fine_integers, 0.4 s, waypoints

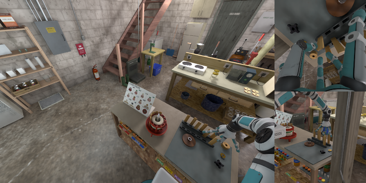R 688 -60 173, 0 0 -100, 100 2 0, 36, tips 0 -26 146, 109 -35 133, 15 21 147, -15 21 146, -113 -36 129. Base. Camera 8 242 954, 57 49 -66, 65 -76 0
68832,-6049,17273,-21989,-22414,25,3621,0,-2622,14604,10904,-3526,13269,1535,2085,14661,-1530,2128,14636,-11286,-3638,12902,0,0,0

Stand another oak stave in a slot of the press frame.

68931,-5931,14791,-21893,-22513,37,2472,0,-2056,14705,11178,-3613,12941,1111,1515,14675,-1113,1596,14648,-11264,-3617,12913,-3,-7,2
